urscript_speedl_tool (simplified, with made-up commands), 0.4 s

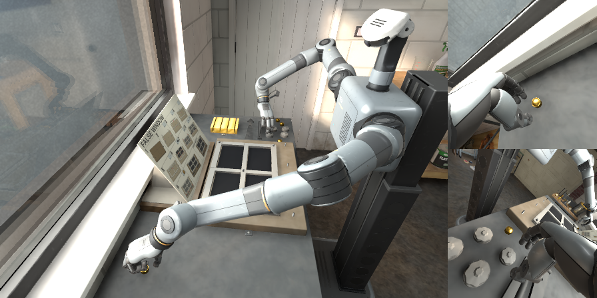R 228 703 1211, 0 100 -1, 12 -1 -99, 54, tips 16 12 124, 27 82 124, 6 82 125, -13 40 67. L -230 692 420, -2 100 0, 99 2 13, 33, tips 17 -22 123, 26 -72 125, 6 -71 125, -13 -40 67. Base. Camera 718, -1 57 82, 100 1 0

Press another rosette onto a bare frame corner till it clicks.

right: speedl(in_tool([0.044, 0.003, 0.068, 0.00, 0.00, 0.02]), a=5)
right: rq_move(112)
right: set_thumb([0.000, 0.000, 0.000])
right: set_index([0.000, 0.000, 0.000])
right: set_middle([0.000, 0.000, 0.000])
right: set_ring([0.000, 0.000, 0.000])
left: speedl(in_tool([0.000, 0.000, 0.000, 0.00, 0.00, 0.00]), a=5)
left: rq_move(168)
left: set_thumb([0.000, 0.000, 0.000])
left: set_index([0.000, 0.000, 0.000])
left: set_middle([0.000, 0.000, 0.000])
left: set_ring([0.000, 0.000, 0.000])
set_base([0.000, 0.000, 0.000])
